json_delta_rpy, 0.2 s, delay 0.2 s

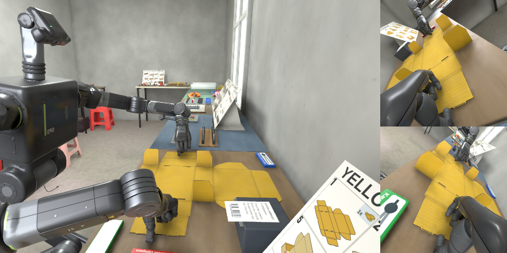R 508 -250 -2, 1 8 -100, 11 99 8, 26, tips 16 18 107, 16 75 107, 6 44 75, -10 40 66, -21 39 60. L 510 236 -2, 1 -8 -100, -10 99 -8, 26, tips 17 -18 107, 16 -75 107, 6 -44 75, -10 -40 66, -21 -39 60. Base. Camera 631 -732 421, -7 96 -28, 100 7 0

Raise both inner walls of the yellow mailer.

{"right": {"position": {"x": 0.1, "y": 1.1, "z": 8.9}, "rotation": {"roll": -0.1, "pitch": -0.1, "yaw": -0.2}, "grip": 0.14, "thumb": {"thumb_x": 0.9, "thumb_y": 0.3, "thumb_z": 0.0}}, "left": {"position": {"x": -0.1, "y": -1.4, "z": 8.8}, "grip": 0.14, "thumb": {"thumb_x": -0.2, "thumb_y": -1.4, "thumb_z": -0.2}}}
